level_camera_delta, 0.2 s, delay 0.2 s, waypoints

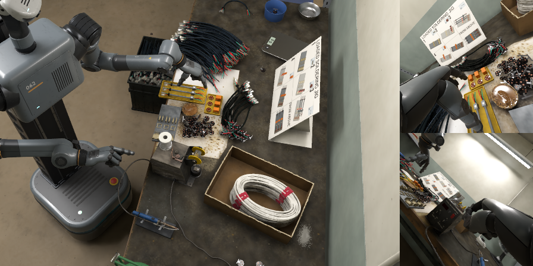R -243 1455 790, 69 72 -6, 72 -68 15, 0, tips 35 77 94, 29 106 123, 6 40 64, -13 37 60. L 32 1462 1197, -1 100 0, -100 -1 -3, 71, tips 17 13 122, 29 -105 123, 6 -44 75, -13 -40 67. Base. Camera 2322, 4 84 54, 100 -4 0

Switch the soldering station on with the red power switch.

R484514500516508507500t500500500i500503498m500500500r500500500 L500499500500500500501t500500500i500500500m500500500r500500500 B500500500
